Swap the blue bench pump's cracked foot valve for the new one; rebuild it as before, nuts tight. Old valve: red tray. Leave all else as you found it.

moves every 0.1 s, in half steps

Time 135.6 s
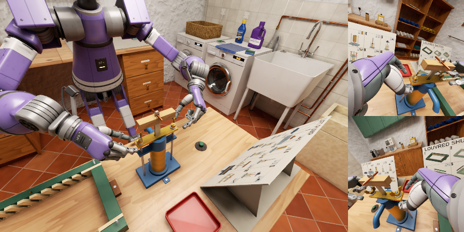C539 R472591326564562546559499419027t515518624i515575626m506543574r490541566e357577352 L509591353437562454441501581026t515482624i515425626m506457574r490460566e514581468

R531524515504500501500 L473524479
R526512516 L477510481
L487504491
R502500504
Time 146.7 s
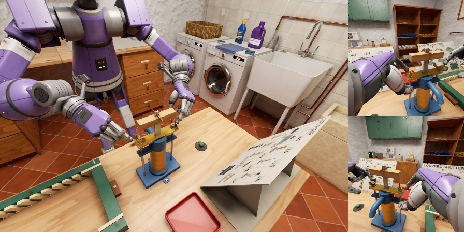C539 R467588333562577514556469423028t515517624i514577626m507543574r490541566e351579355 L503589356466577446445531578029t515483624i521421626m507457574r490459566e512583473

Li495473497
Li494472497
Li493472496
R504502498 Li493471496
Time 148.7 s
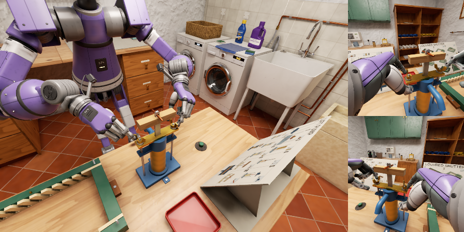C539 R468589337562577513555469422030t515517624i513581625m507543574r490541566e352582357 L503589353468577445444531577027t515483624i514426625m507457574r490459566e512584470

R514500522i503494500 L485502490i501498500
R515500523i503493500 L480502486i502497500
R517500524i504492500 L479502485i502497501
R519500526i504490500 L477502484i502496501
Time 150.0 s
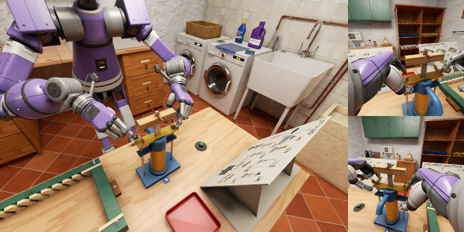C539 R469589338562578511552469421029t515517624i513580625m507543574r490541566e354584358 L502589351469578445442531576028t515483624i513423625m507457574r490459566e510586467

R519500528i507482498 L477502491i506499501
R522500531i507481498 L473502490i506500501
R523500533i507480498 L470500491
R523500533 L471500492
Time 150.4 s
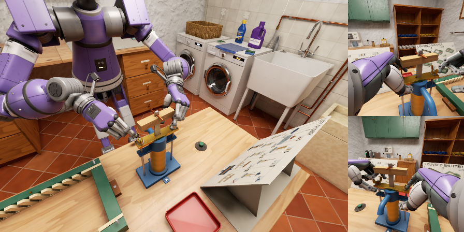C539 R470589340563577513553469421024t515517624i517568625m507543574r490541566e355584358 L497589349468577445443531577029t515483624i519421626m507457574r490459566e509587465

Ri506481497 Li500504500
Ri498507501 Li500503499
Ri497514502 L497504498i499502499m499500500
Ri496513502
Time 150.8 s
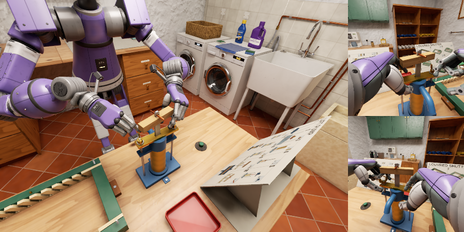C539 R472589342562577514556469423025t515518624i517571625m507543574r490541566e357585358 L497589349467577445444531577028t515483624i518424626m506457573r490459566e509587465

R500500500i497507500 Li499500500
Ri498505500 Li498500500m500500502
R500498497 L500500500
R497484498i498505500 L504488498i498501500
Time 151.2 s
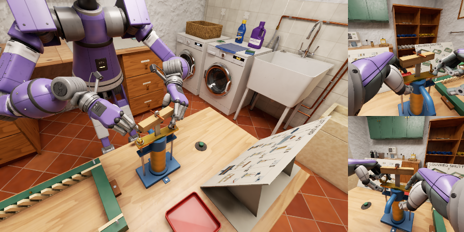C539 R472589343562577515556469423026t515517624i516574625m507543574r490541566e356585358 L497589350467577446444531577028t515483624i516424625m506457574r490459566e509587465

R492468494 L513474499
R482468484i499504500 L525472510i499500500
R469478475e466468486 L534480524500500503500m500500499
R454482475i500499500 L536482525504502518500
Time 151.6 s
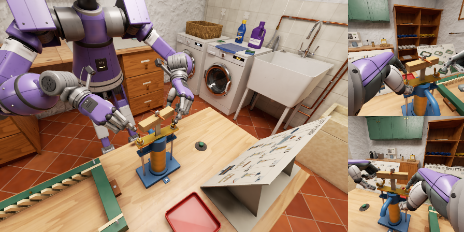C539 R467583339562577514556469423029t515517624i514579625m507543574r490541566e353581356 L502584352466577446444529577028t515483624i515424625m506457574r490459566e512583466

R440476477i501498500 L538476519508504537500
R424472483 L535474513511504547500
R410466488 L530474509509504546500
R400466500 L513476499508504537500
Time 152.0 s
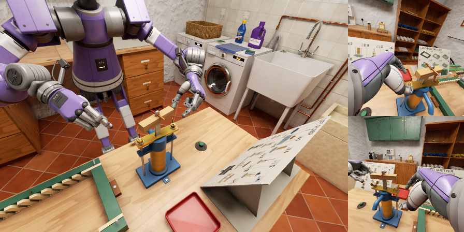C539 R451577336562577514556469423028t515517624i515577625m507543574r490541566e337570356 L508578355442565452440506580028t515483624i515424625m506457574r490459566e517577468

R403470512 L491480489505504523500
R413474519 L477486481504502512500
R424476517500500500500 L472492480
R434478517e440318533 L473496479
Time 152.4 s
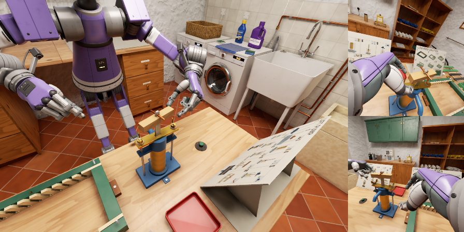C539 R433571339563577513555468423028t515517624i515577625m507543574r490541566e317547363 L503576352436561454441499581028t515483624i515424625m506457574r490459566e517577463

R442480520e465316536 L483496478
R450484516 L495498477
R470492508 L506500477
L511502481
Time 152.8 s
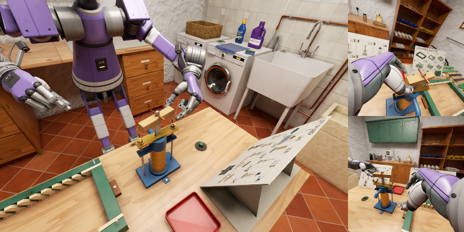C539 R425569342563577514556468423028t515517624i515577625m507543574r490541566e311520370 L503575347436562454441499581028t515483624i515424625m506457574r490459566e516577459

L508498489
hold
hold
hold
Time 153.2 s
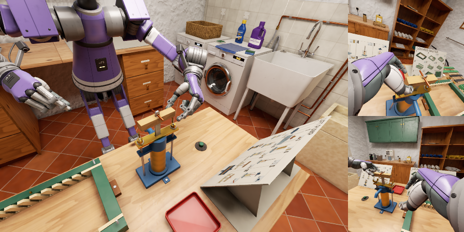C539 R425569342562577514556469423028t515517624i515577625m507543574r490541566e311520370 L503575346436562454441500581028t515483624i515424625m506457574r490459566e516577457

hold
L501502498
R501502498 L504502498
L504502498
hold
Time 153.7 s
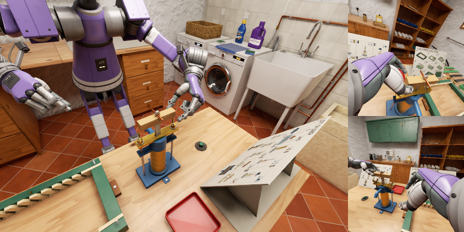C539 R425569342562577514556469423028t515517624i515577625m507543574r490541566e311520369 L504575346436562454441500581028t515483624i515424625m506457574r490459566e516577457

hold
hold
L500500503
L511498520
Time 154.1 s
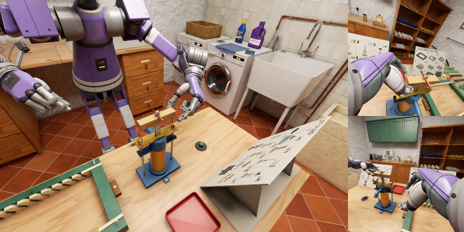C539 R425569342562577514556469423028t515517624i515577625m507543574r490541566e311520369 L504575346436562454441500581028t515483624i515424625m506457574r490459566e516577457

L527498541
L552500559
R500500500 L566500566500502497500
L559502559500510483500
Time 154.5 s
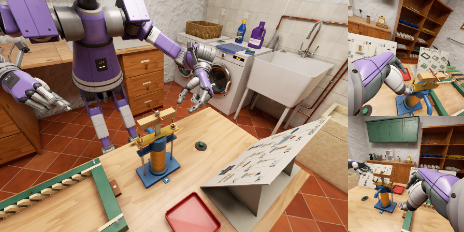C539 R425569342562577514556469423028t515517624i515577625m507543574r490541566e311520369 L515575358437563454442501581028t515483624i515424625m506457574r490459566e518575467

L540502548500518466500
L525502537500524456500
L522504535502526452500
L520506534502528452500
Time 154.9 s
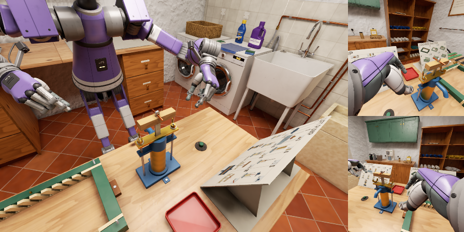C539 R425569341562577514556469423028t515517624i515577625m507543574r490541566e311520369 L521577366453580464459516590028t515483624i515424625m506457574r490459566e521570474

L519506536502528450500
L518508537502528450500
L515508538500526451500
L517508539500526451500e508474537
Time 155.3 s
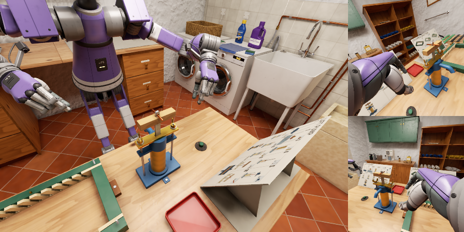C539 R425569341562577514556469423028t515517624i515577625m507543574r490541566e311520369 L525579374478593471485526595028t515483624i515424625m506457574r490459566e522566480

L518508537500526451500
L518508537502526452500
L517510539502526452500
L517510539500528451500
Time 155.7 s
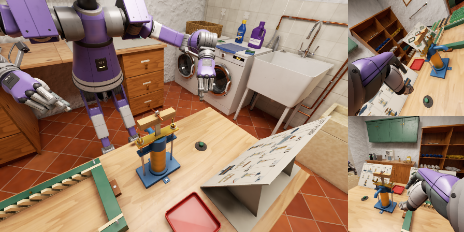C539 R425569341562577514556469423028t515517624i515577625m507543574r490541566e311520369 L530581382506596473512526596028t515483624i515424625m506457574r490459566e523561488

L517512539500528451500
L517512539500526451500
L517512539502526452500
L517512539500526451500
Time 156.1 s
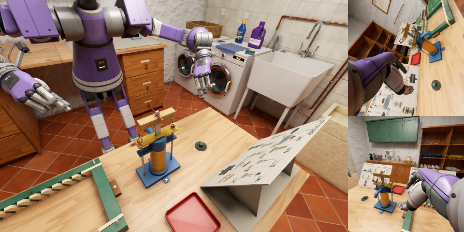C539 R425569341562577514556469423028t515517624i515577625m507543574r490541566e311520369 L534583390533589470538517591028t515483624i515424625m506457574r490459566e522555497

L517514539500526451500
L517514539502526452500
L516512536501524457500
L510508524501514474500
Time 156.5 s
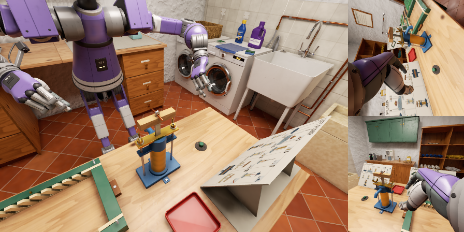C539 R425569342562577514556469423028t515517624i515577625m507543574r490541566e311520369 L539585398554575462556501583028t515483624i515424625m506457574r490459566e521545507

hold
hold
L501500498500500500500
hold
hold
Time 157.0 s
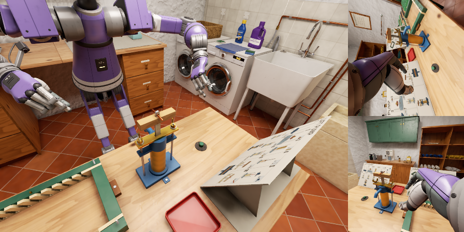C539 R425569342562577514556469423028t515517624i515577625m507543574r490541566e311520369 L539585398555574462557500582028t515483624i515424625m506457574r490459566e520543508

Li500499500
Lt500503501i500495501m500500505r500501501
Lt500512501i501486501m499498519r500502514
Lt500521500i502481500m498477541r499492537
Lt500524498i504481499m498445544r497455552
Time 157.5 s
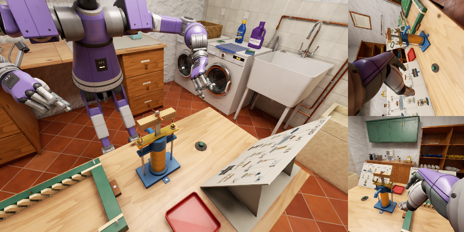C539 R425569342562577514556469423028t515517624i515577625m507543574r490541566e311520369 L539585398555574462557500582049t515495625i516410627m505453598r490461584e520543508

Lt500517498i503485498m499448528r498439539
Lt500509498i504491498m500463507r499451515
Lm500484499r500475500
Lr500488498
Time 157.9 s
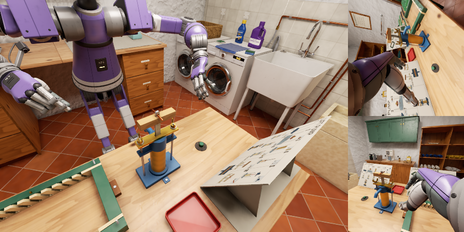C539 R425569341562577514556469423028t515517624i515577625m507543574r490541566e311520369 L539585398555574462557500582096t515512623i521395624m504397626r488400623e520543508

hold
Lm500499500 B499503496
B498509490
B497516482
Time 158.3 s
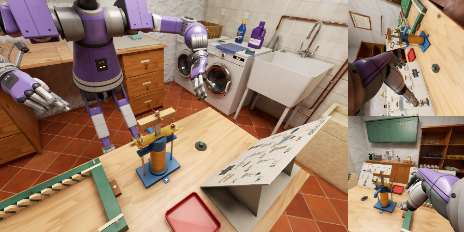C539 R424569342563577513555469422028t515517624i515577625m507543574r490541566e311520372 L539585397555574462558500582096t515512623i521394624m504394625r488393622e522543508

B497522475
B496528468
B495531464
B495534460
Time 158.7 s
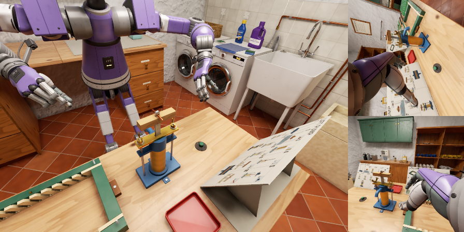C539 R423569348563577508548469418028t515517624i515577625m507543574r490541566e313520387 L542585394551574457564500577096t515512623i521394624m504394625r488393622e534543505

B495536457
B495537456
B494537458
B495536459
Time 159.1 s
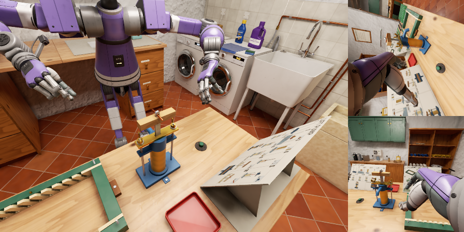C539 R421569357564577500537469413028t515517624i515577625m507543574r490541566e316520410 L544585387546574451573500568096t515512623i521394624m504394625r488393622e551543499

B495531464
B496528467
B496522474
B497516480
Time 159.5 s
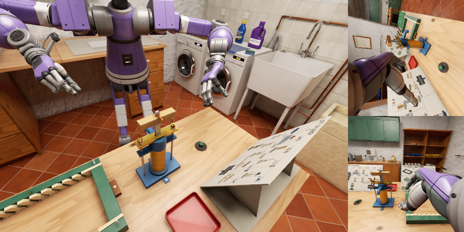C539 R421569365564577494529469410028t515517624i515577625m507543574r490541566e321520426 L547585383541574447579500561096t515512623i521394624m504394625r488393622e563543493

B498510488
hold
hold
hold
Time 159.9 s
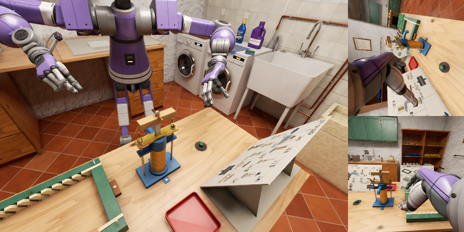C539 R421569366563577492527469409028t515517624i515577625m507543574r490541566e323520430 L547585382540574446581500559096t515512623i521394624m504394625r488393622e566543492

hold
hold
hold
R500506500 L500506500
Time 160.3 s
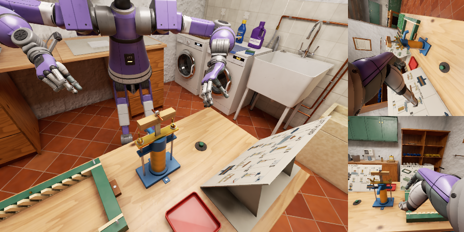C539 R421569366563577492527469409028t515517624i515577625m507543574r490541566e322520430 L547585382540574446581500559096t515512623i521394624m504394625r488393622e566543492

R500520500502500501500e501518498 L500520500502500501500e501512498
R501534498e501530496 L500536500e503522497
R500544500e503540497 L500548500502500501500e506526495
R500548500500500500500e501546498 L500548500e505524497
